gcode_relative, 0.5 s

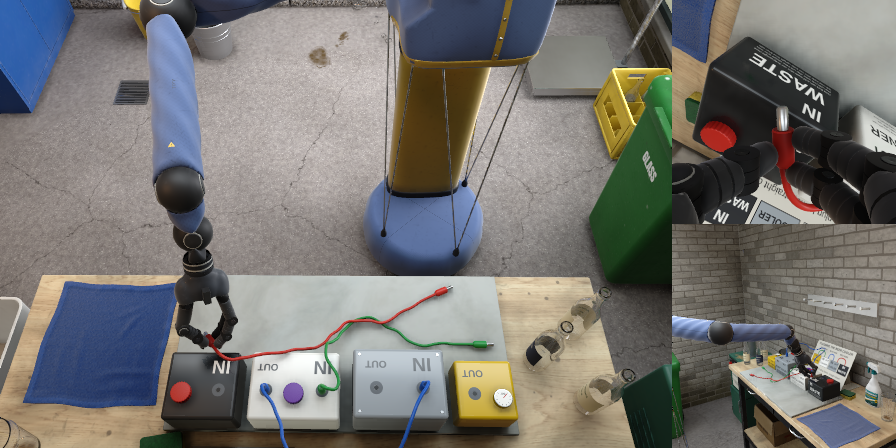R 912 -678 181, 51 -1 -86, -37 90 -23, 7, tips 0 -16 176, 15 15 179, -15 12 179. Base. Camera 1317 -384 1283, -53 -1 -85, 2 100 -2

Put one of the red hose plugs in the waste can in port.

G91 G1 X68.0 Y5.4 Z-0.4 A12.1 B-7.8 C-15.8 S0.1
M100 (thumb) 0.0 3.0 -2.0
M100 (index) 0.0 -2.0 -2.0
M100 (middle) 0.0 -2.0 -1.0
